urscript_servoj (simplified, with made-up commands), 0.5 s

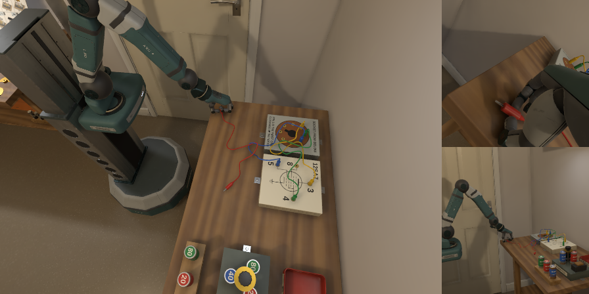R joints -6 19 130 -7 -3, 538 64 796, 4 -3 -100, 99 15 3, 7, tips 17 27 106, 19 55 108, 6 44 74. Torso joints 491. Base. Camera 675 -560 1556, -13 50 -85, 98 17 -5
servoj([-0.1051, 0.3288, 2.2628, -0.1293, -0.0557])
rq_move(236)
set_thumb([0.017, 0.027, 0.106])
set_index([0.019, 0.055, 0.108])
set_middle([0.006, 0.044, 0.074])
set_torso([0.491])
set_base([0.000, 0.000, 0.0000])

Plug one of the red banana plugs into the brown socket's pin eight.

rq_move(255)
set_thumb([0.020, 0.050, 0.096])
set_index([0.023, 0.036, 0.094])
set_middle([0.006, 0.044, 0.071])
set_base([0.000, 0.000, -0.0003])
